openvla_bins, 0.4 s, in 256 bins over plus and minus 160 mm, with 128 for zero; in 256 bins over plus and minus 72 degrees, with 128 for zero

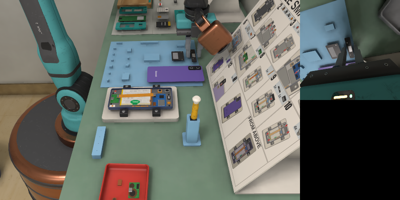R 136 -148 890, 4 75 66, 100 -2 -3, 23. Camera 1364, -3 -75 -66

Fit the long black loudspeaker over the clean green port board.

128 128 127 128 128 128 30
